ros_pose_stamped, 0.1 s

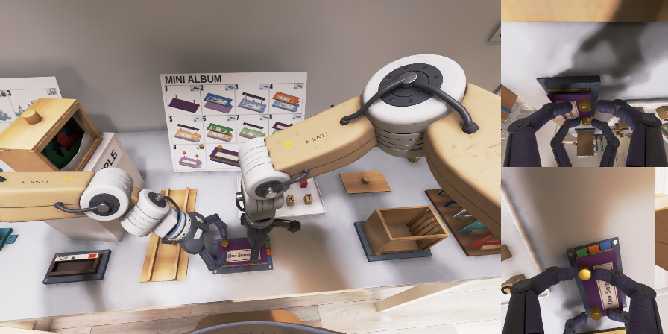R 315 -34 22, 0 0 -100, -97 25 0, 23, tips 0 -20 129, 0 20 131. L 313 47 22, 1 -58 -82, 100 2 -1, 33, tips 0 25 130, 0 -25 130. Base. Camera 93 -3 604, 63 -3 -77, -5 -100 0
right_pose: {position: {x: 0.3151, y: -0.0343, z: 0.0220}, orientation: {x: 0.611, y: -0.792, z: 0.000, w: 0.000}}
right_gripper: {position: 0.0232}
right_thumb: {thumb_x: 0.0000, thumb_y: -0.0201, thumb_z: 0.1295}
right_index: {index_x: 0.0000, index_y: 0.0197, index_z: 0.1307}
left_pose: {position: {x: 0.3128, y: 0.0466, z: 0.0224}, orientation: {x: 0.665, y: 0.683, z: -0.213, w: 0.215}}
left_gripper: {position: 0.0325}
left_thumb: {thumb_x: 0.0000, thumb_y: 0.0246, thumb_z: 0.1298}
left_index: {index_x: 0.0000, index_y: -0.0245, index_z: 0.1301}
base: {forward: 0.0000, left: 0.0000, turn_left: 0.000}

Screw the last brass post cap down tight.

right_pose: {position: {x: 0.3148, y: -0.0344, z: 0.0217}, orientation: {x: 0.789, y: -0.614, z: 0.000, w: 0.001}}
right_gripper: {position: 0.0228}
right_thumb: {thumb_x: 0.0000, thumb_y: -0.0206, thumb_z: 0.1295}
right_index: {index_x: 0.0000, index_y: 0.0189, index_z: 0.1306}
left_pose: {position: {x: 0.3119, y: 0.0475, z: 0.0166}, orientation: {x: 0.666, y: 0.683, z: -0.210, w: 0.215}}
left_gripper: {position: 0.0385}
left_thumb: {thumb_x: 0.0000, thumb_y: 0.0247, thumb_z: 0.1302}
left_index: {index_x: 0.0000, index_y: -0.0302, index_z: 0.1351}
